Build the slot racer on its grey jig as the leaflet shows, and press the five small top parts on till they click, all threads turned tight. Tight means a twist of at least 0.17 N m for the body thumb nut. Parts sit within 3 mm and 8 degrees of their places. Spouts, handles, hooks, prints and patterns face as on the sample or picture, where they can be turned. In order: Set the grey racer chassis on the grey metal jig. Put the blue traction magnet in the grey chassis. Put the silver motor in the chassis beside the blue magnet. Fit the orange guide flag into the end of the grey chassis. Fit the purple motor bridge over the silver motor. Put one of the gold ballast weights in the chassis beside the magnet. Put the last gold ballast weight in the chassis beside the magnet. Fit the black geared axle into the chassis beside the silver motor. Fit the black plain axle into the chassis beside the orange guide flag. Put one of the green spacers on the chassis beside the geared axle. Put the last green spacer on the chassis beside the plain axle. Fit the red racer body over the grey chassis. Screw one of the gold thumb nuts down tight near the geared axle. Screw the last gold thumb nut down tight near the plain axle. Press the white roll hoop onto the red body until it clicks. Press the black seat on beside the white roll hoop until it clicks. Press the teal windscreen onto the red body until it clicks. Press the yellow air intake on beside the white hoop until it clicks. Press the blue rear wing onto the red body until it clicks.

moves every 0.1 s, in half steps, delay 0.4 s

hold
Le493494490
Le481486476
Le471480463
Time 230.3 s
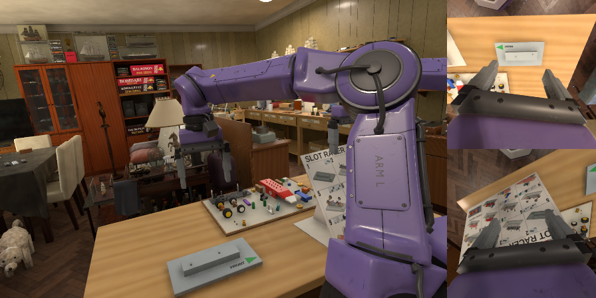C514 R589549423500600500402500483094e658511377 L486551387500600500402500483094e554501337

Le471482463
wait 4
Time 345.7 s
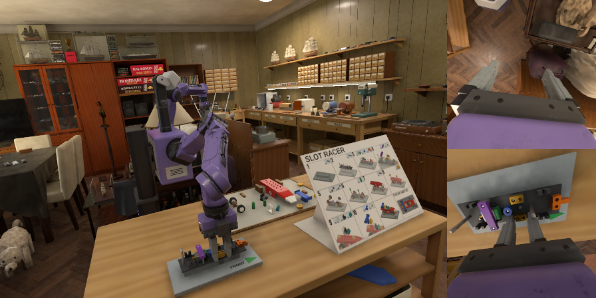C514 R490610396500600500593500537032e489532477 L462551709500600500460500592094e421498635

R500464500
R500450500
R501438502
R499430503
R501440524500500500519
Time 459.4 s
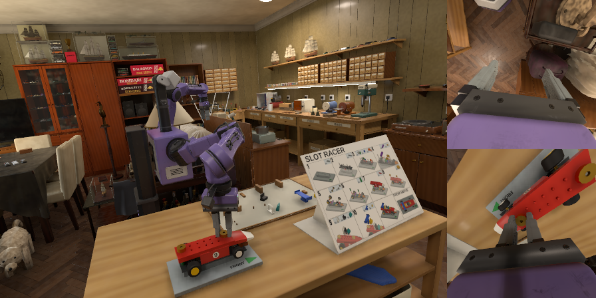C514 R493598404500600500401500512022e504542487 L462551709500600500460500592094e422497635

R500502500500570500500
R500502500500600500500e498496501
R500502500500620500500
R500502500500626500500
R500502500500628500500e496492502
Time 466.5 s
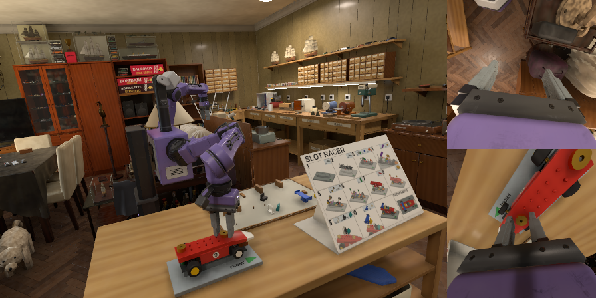C514 R493598404500600500403500525032e505542488 L462551709500600500460500592094e422497635

hold
hold
hold
R500500500500502500495
R500502500500516500500
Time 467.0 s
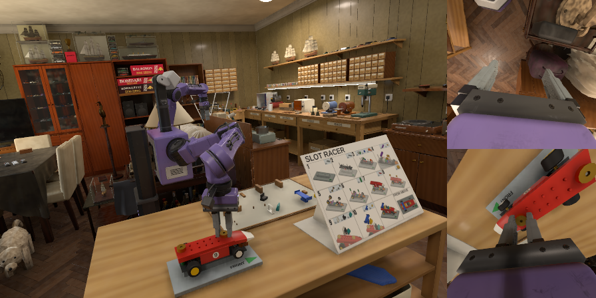C514 R493598404499600500401500513022e505542487 L462551709500600500460500592094e422497635

R500502500500536500500
R500502500500570500500e500502500
R500502500500600500500
R500502500500620500500
R500502500500628500500e496492502
R500502500500628500500
R500502500500628500500e498496501
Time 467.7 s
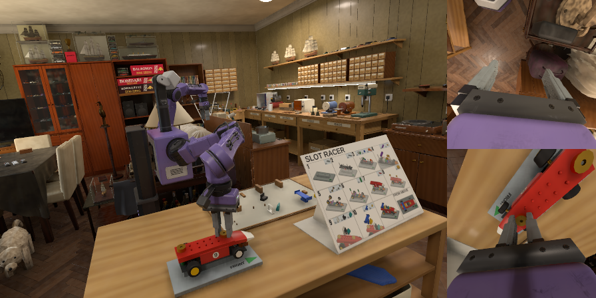C514 R493598404500600500405500532022e504542487 L462551709500600500460500592094e422497635

R500502500500628500500
R500502500500628500500e498496501
R500502500500628500500
R500502500500628500500e498496501
R500502500500628500500
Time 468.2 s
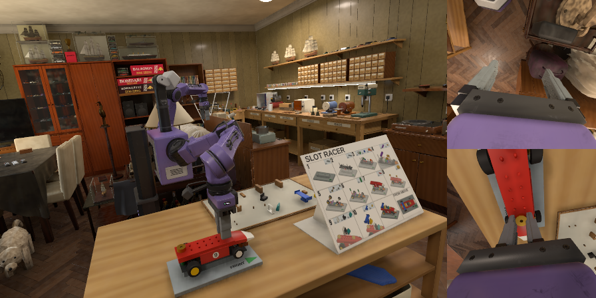C514 R493598404499600500473500596022e503540487 L462551709500600500460500592094e422497635

R501502502500628500500e498498501
R501502502500628500500
R500502500500628500500
R500502500500628500500e499496503
R500502500500626500500
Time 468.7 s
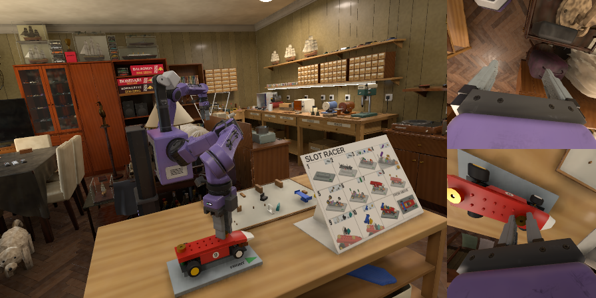C514 R493598404500600501566500575022e503539487 L462551709500600500460500592094e422497635

R500502500500626500500e501500502
R501502502500628500500
R501502502500628500500e501498502
R501502502500628500500
R500502500500628500500e501500502
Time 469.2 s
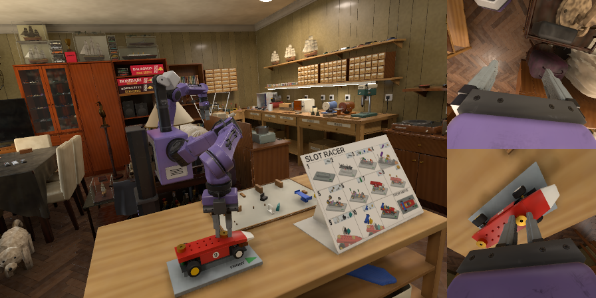C514 R493598404500600500599500486022e502538487 L462551709500600500460500592094e421497635

R500502500500628500500
R500502500500628500500e501500502
R500502500500628500500
R500502500500628500500e502500504
R500500500500624500500
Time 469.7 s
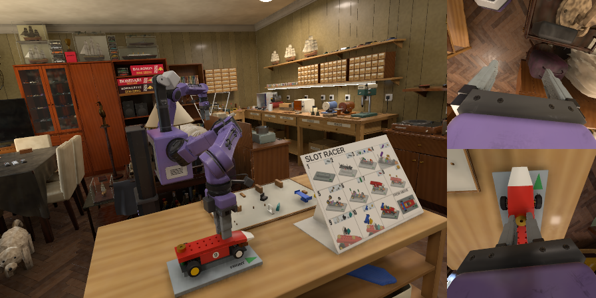C514 R493598404500600500542500409022e502537487 L462551709500600500460500592094e422497635

R500500500500602500500
R500500500500576500500e501502502
R500500500500544500500
hold
hold
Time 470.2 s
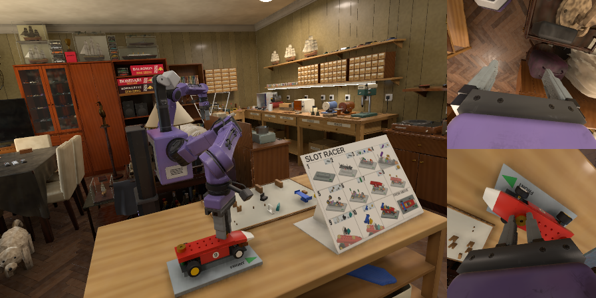C514 R493598404500600500447500415022e502536487 L462551709500600500460500592094e422497635

hold
R500500500500500500510
hold
R500500500500496500500
R500500500500482500500
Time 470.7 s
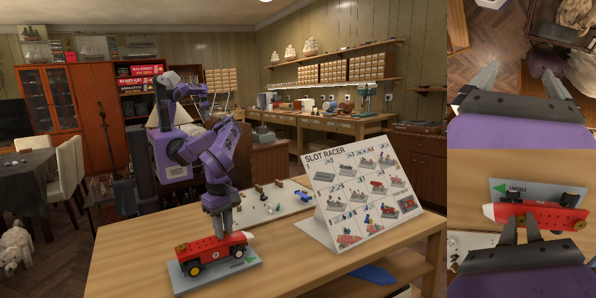C514 R493598404500600500421500439022e502537487 L462551709500600500460500592094e422497635

R500500500500464500500
R500500500500430500500
R500498500500400500500e502502504
R501498502500380500500
R500500500500374500500e503506501
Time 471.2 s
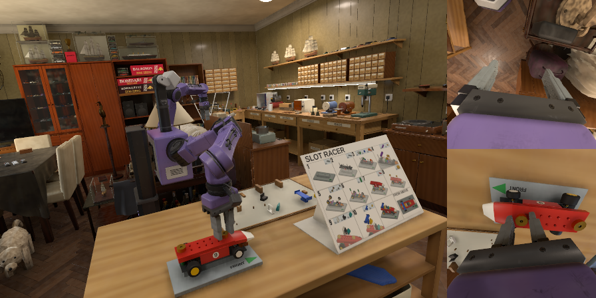C514 R493598404500600500423500436032e502537487 L462551709500600500460500592094e422497635

R500500500500372500500
R500500500500372500500e502504499
R500500500500372500500
R498500501500372500500e503504501
R498500501500372500500
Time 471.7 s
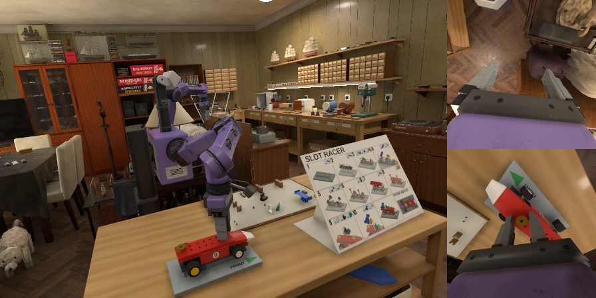C514 R493598404500600500486500401032e502537488 L462551709500600500460500592094e422497635

R500500500500372500500e502506499
R500500500500374500500
R500500500500374500500e504508498
R500498500500372500500
R498500501500372500500e504508498
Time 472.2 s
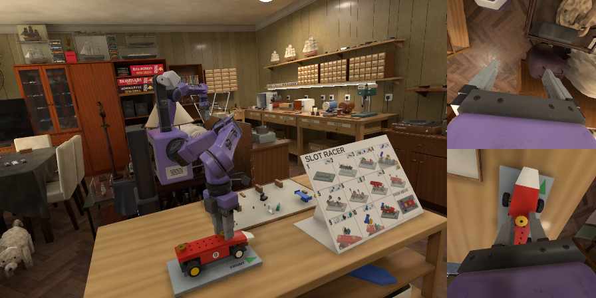C514 R493598404500600500576500435032e502537487 L462551709500600500460500592094e422497635

R500500500500372500500
R498500501501372502500e504508500
R500498500501372502500
R500500500500372500500e504508500
R500500500500374500500
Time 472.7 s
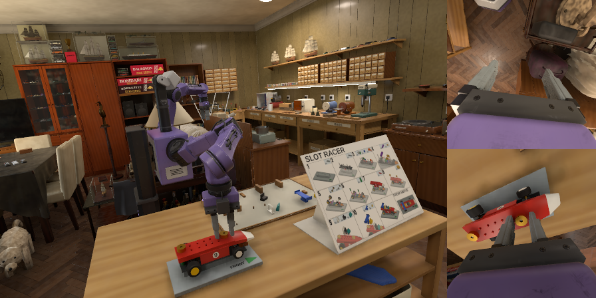C514 R493598404500600500596500528032e502538487 L462551709500600500460500592094e421497635

R498500501500374500500e505510502
R500500500500372500500
R500500500500372500500e505510502
R500500500500372500500
R500500500500372500500e505510502
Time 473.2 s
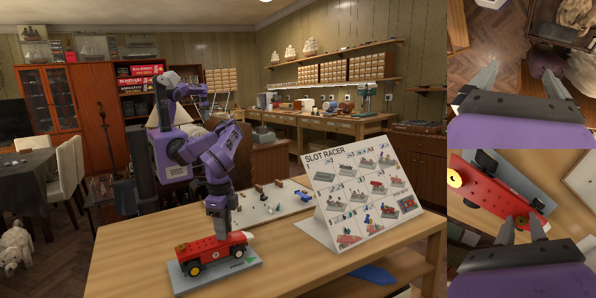C514 R493598404500600500529500596032e503540487 L462551709500600500460500592094e422497635

R500500500500372500500
R500500500500376500500e505512502
R500498500500398500500
R498498501500424500500
R500500500500458500500
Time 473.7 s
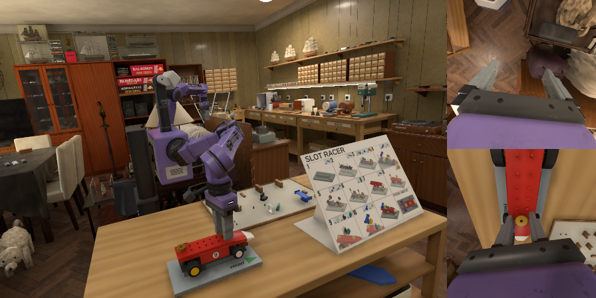C514 R493598404500600500435500576032e504541487 L462551709500600500460500592094e422497635

hold
R500500500500496500500
R500500500499500498486
hold
R500500500500500500500
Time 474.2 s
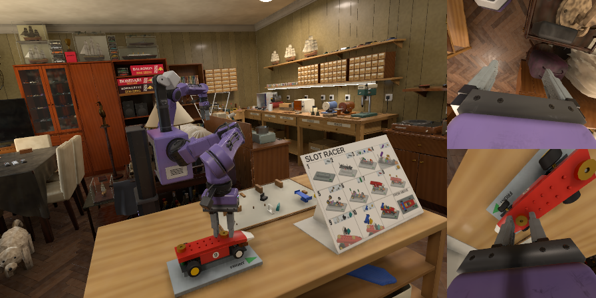C514 R493598404500600500401500514032e504542488 L462551709500600500460500592094e422497635

hold
R500500500500502500500
R500500500500516500495
R500502500500536500500
R500502500500570500500e498496501
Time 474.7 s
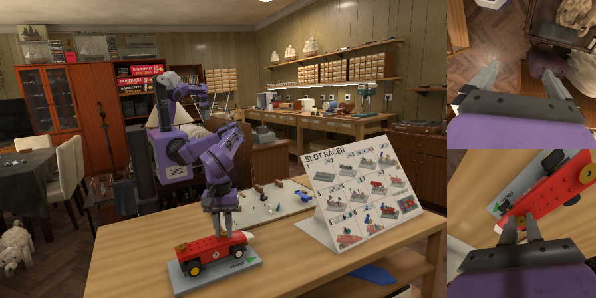C514 R493598404500600499401500513022e505542488 L462551709500600500460500592094e422497635

R500502500500600500500
R500502500500620500500e498496501
R500502500500628500500
R500502500500628500500e498498501
R501502502500628500500
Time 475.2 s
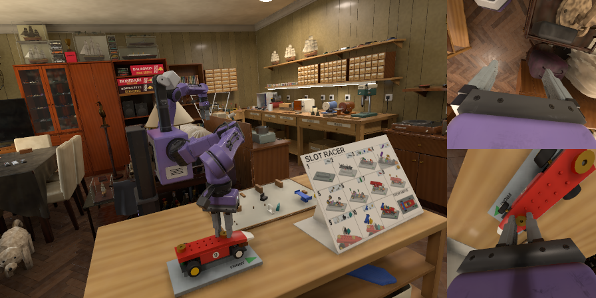C514 R493598404500600500405500532022e504542488 L462551709500600500460500592094e422497635

R501502502500628500500e498496501
R500502500500628500500
R500502500500628500500e497496499
R500502500500628500500
R500502500500628500500e498496501
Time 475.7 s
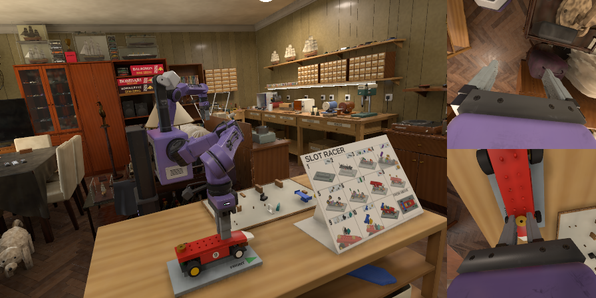C514 R493598404499600500473500596022e503541488 L462551709500600500460500592094e421498635

R500502500500628500500
R500502500500628500500e500500500
R500500500500628500500
R500500500500628500500
R500500500500628500500e498496501
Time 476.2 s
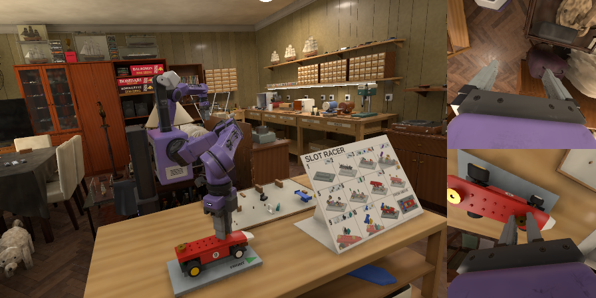C514 R493598404499600500566500575022e503539487 L462551709500600500460500592094e421497635

R500500500500626500500
R500500500500626500500
R500500500500628500500e500500500
R500500500500628500500
R500500500500628500500
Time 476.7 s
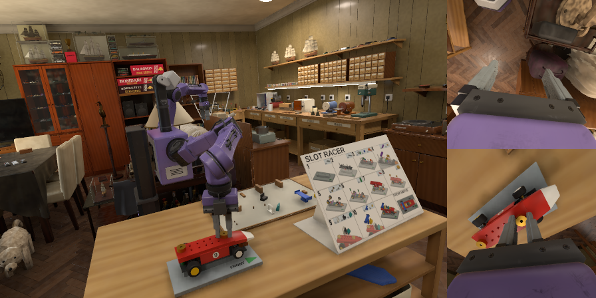C514 R493598404500600501599500485022e502538487 L462551709500600500460500592094e422497635

R500500500498628501500e502498504
R500500500500628500500
R500500500500628500500e502502504
R500500500500628500500
R500500500500624500500
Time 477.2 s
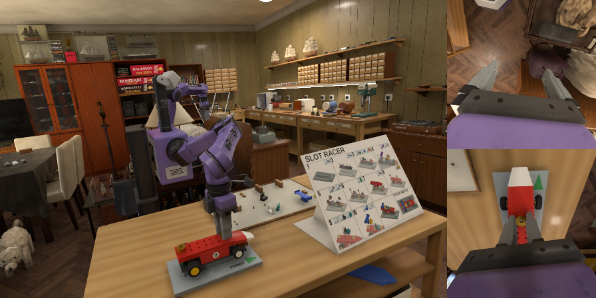C514 R493598404501600501542500409022e502537487 L462551709500600500460500592094e422497635

R500500500500602500500e501500502
R500500500500576500500
R500500500500544500500
hold
hold
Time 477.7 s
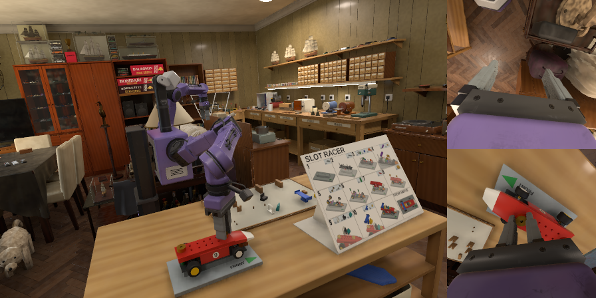C514 R493598404500600500447500415022e501536487 L462551709500600500460500592094e421498635

hold
R500500500500500500510
hold
hold
hold
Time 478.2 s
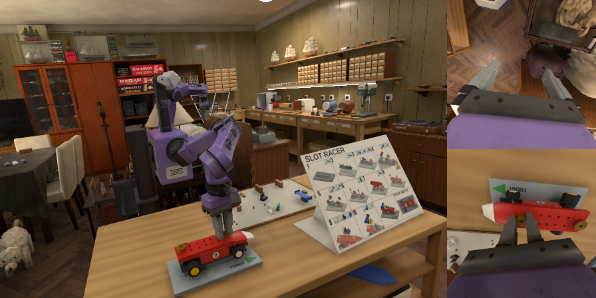C514 R493598404500600500421500439022e502536487 L462551709500600500460500592094e421497635

R500500500500496500500
R500500500500484500500
R500498500500464500500
R500498500500430500500e503502501
R500498500500398500500
R498500501500380500500e503504501
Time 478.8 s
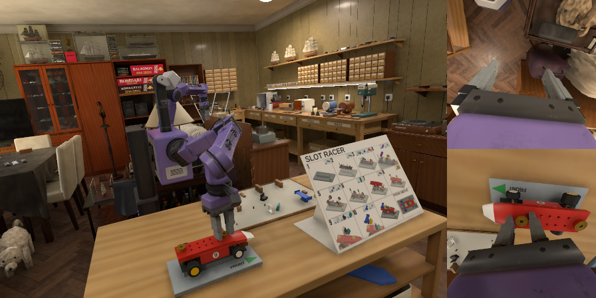C514 R493598404500600500421500439032e502536487 L462551709500600500460500592094e421497635

R499500503500374500500
R499500503500372500500e503504501
R501500502500372500500
R500500500500372500500e502506499
R500500500500372500500
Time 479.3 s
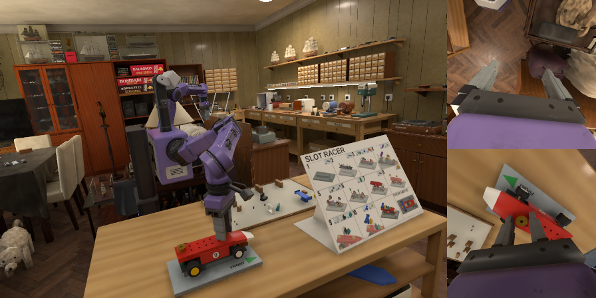C514 R493598404500600500467500406032e502536487 L462551709500600500460500592094e422497635

R500500500500372500500e501506497
R500500500500372500500
R500498500500374500500e502504499
R500498500500374500500
R500500500500372500500e504508498
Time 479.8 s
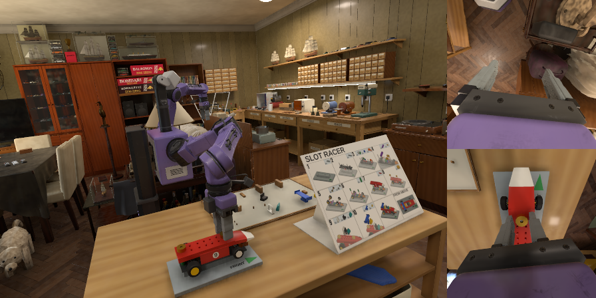C514 R493598404500600500561500421032e502537488 L462551709500600500460500592094e422497635

R498500501500372500500
R498500501500372500500e504508500
R500500500500372500500
R500500500500372500500e504508500
R500500500500372500500
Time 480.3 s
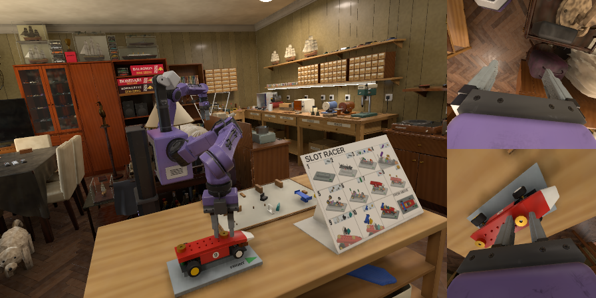C514 R493598404500600500600500508032e502538487 L462551709500600500460500592094e421497635

R497500499500374500500
R500500500500374500500e503508501
R500500500500372500500
R500500500498372501500e508512503
R500498500498372501500
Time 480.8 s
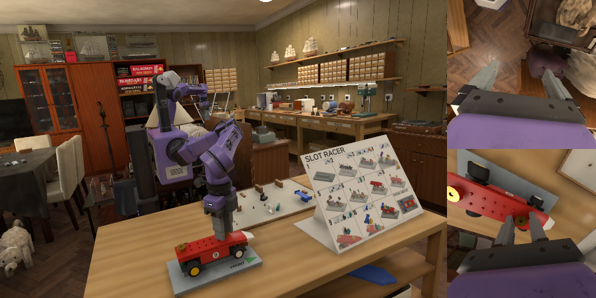C514 R493598404500600501547500588032e503539487 L462551709500600500460500592094e422497635

R500500500500372500500e505510502
R500500500500372500500
R498500501500376500500e504510500
R500498500500398500500
R500500500500424500500
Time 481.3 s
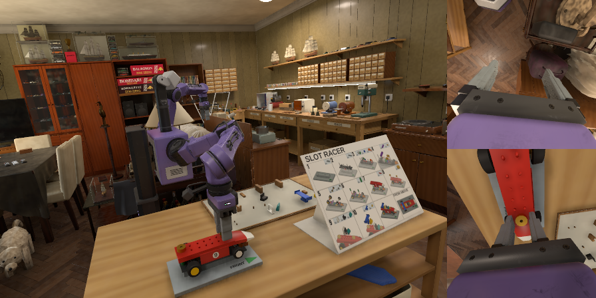C514 R493598404499600500452500588032e504541488 L462551709500600500460500592094e422497635

R500500500500458500500
R500500500500482500500
hold
R500500500500500500486
hold
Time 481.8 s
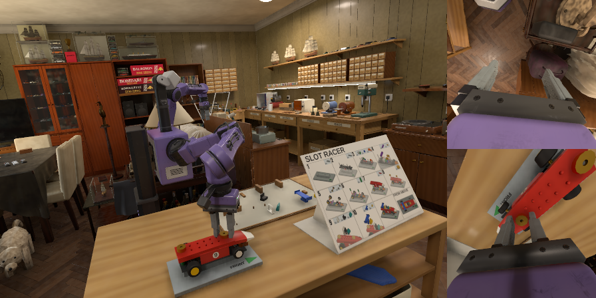C514 R493598404500600500402500521032e504542488 L462551709500600500460500592094e422497635

hold
hold
R500500500500502500495
R500500500500516500500
R500502500500536500500e500502500
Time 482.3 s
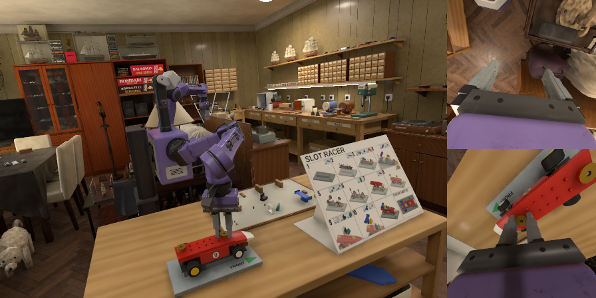C514 R493598404500600500401500513022e504542488 L462551709500600500460500592094e422497635

R500502500500570500500
R500502500500600500500e499498503
R500502500500618500500
R500502500500624500500e498496501
R500502500500626500500
R500502500500626500500e498496501
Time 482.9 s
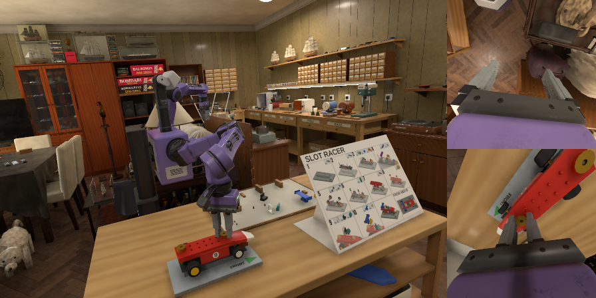C514 R493598404499600500405500532022e504542488 L462551709500600500460500592094e422497635

R500502500500626500500
R500502500500626500500e498496501
R501502502500626500500
R501502502500626500500e498496501
R501502502500628500500
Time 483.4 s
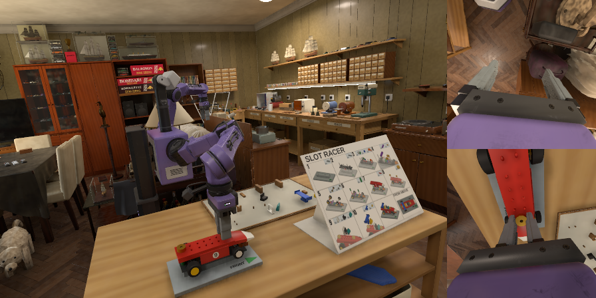C514 R493598404499600500471500596022e503540487 L462551709500600500460500592094e422497635

R500502500500628500500e497498499
R500502500500626500500
R500502500500626500500e499500498
R500502500500626500500
R501502502500626500500
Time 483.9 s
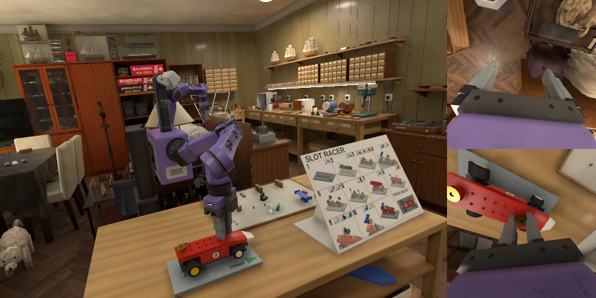C514 R493598404500600500564500577022e503539487 L462551709500600500460500592094e422497635

R501502502500626500500e499496503
R501502502500626500500
R500502500500626500500e501500502
R500502500500626500500
R500502500500626500500e501500502
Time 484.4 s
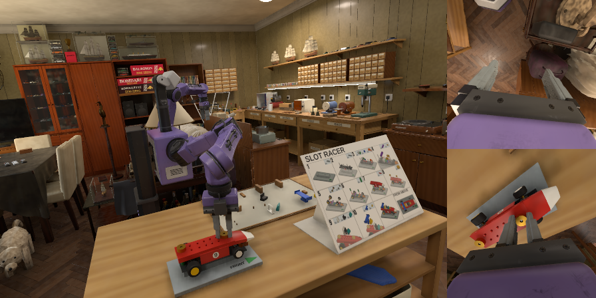C514 R493598404500600501599500489022e502538487 L462551709500600500460500592094e422497635

R500502500500626500500
R500500500500626500500e502500504
R500500500500624500500
R500500500500606500500
R500500500500586500500e501500502
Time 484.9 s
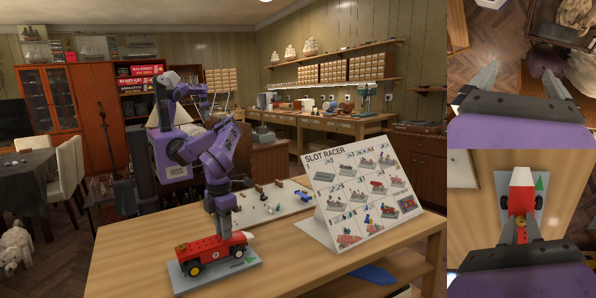C514 R493598404500600500546500411022e502537487 L462551709500600500460500592094e422497635

R500500500500572500500
R500500500500568500500
R500500500500568500500
R500500500500564500500e501502502
R500500500500544500500
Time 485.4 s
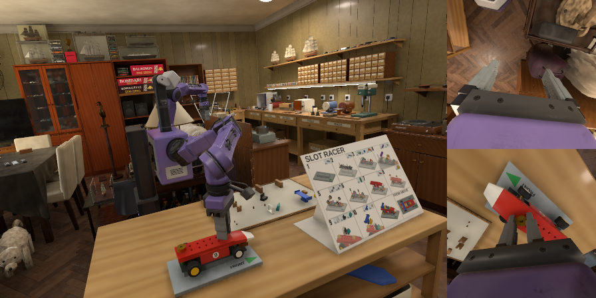C514 R493598404501600500462500408022e502536487 L462551709500600500460500592094e422497635

R500500500500522500500
hold
hold
hold
R500500500500502500510
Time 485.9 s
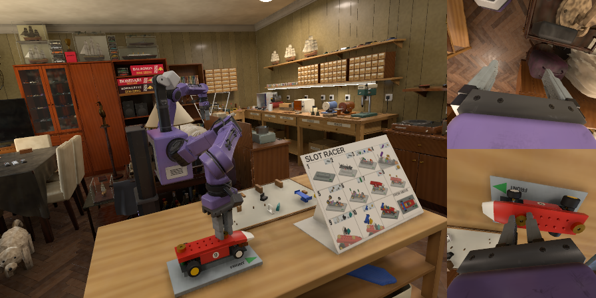C514 R493598404500600500423500436022e502537488 L462551709500600500460500592094e422497635

hold
hold
hold
R501500502500492500500
R501498502500476500500
R500498500500452500500
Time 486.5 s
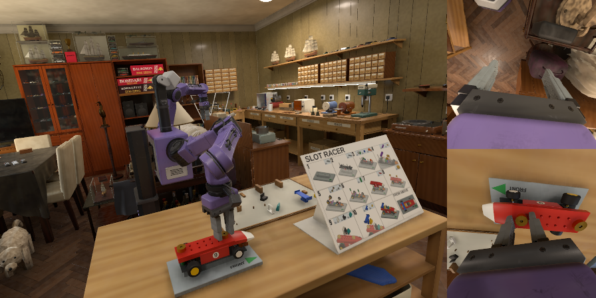C514 R493599404500600500421500439032e502537487 L462551709500600500460500592094e422497635

R500498500500428500500e500500500
R500500500500410500500
R500500500500402500500e503504501
R498500501500400500500
R498500501500400500500
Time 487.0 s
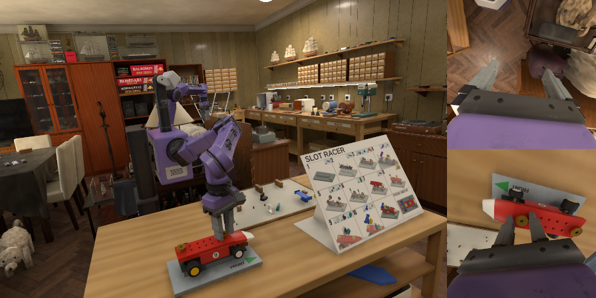C514 R493598404500600500434500425032e501536488 L462551709500600500460500592094e422497635

R498500501500400500500e502504499
R500498500500400500500
R500498500500408500500
R500500500500424500500e501502502
R500500500500446500500
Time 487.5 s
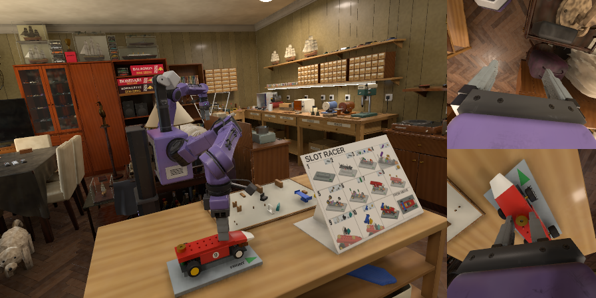C514 R493598404500600500504500400032e502536487 L462551709500600500460500592094e422497635

hold
hold
hold
R500500500500500500486
hold
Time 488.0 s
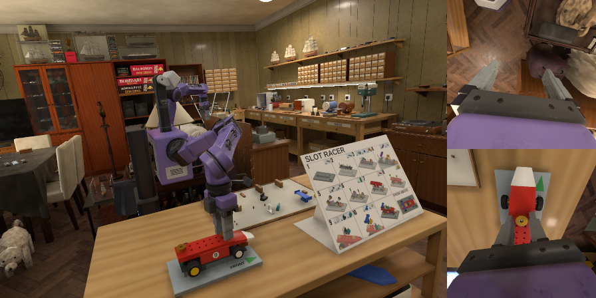C514 R493598404500600500560500420032e502537487 L462551709500600500460500592094e422497635

hold
hold
R500500500500508500495
R500500500500524500500
R500500500500538500500
R500500500500546500500
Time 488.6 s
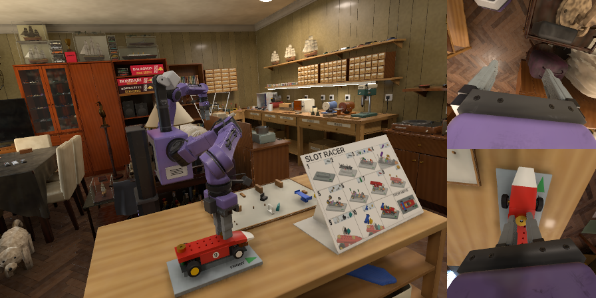C514 R493598404500600500561500421023e502537487 L462551709500600500460500592094e422497635

R500500500500538500500e503504501
hold
R500500500500510500500
hold
hold
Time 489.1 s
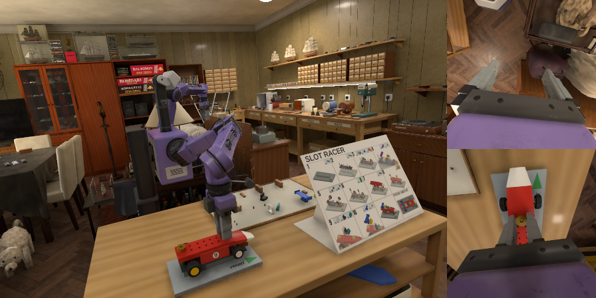C514 R493598404500600500543500410023e501537487 L462551709500600500460500592094e422497635

hold
R498500501500502500510
R498500501500502500508
hold
R500500500
R500494500
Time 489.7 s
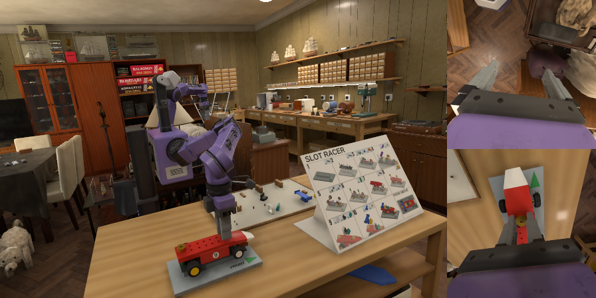C514 R493598404500600500538500407023e502537487 L462551709500600500460500592094e422497635

R500482500
R502460504
R506434508
R518432527500498500514
R535452554e518476556
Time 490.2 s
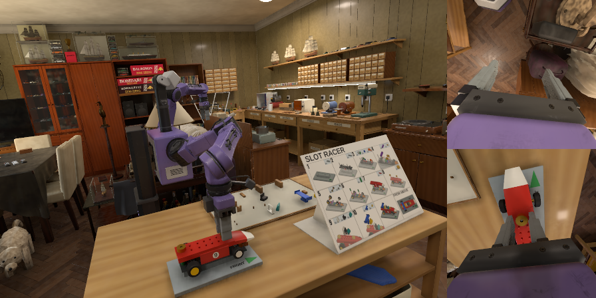C514 R493598404500600500537500407031e502537487 L462551709500600500460500592094e422497635

R555482580e537490580
R570506597e543498597
R575518604e539502603
R574524606e531504605
R572524607e524506604
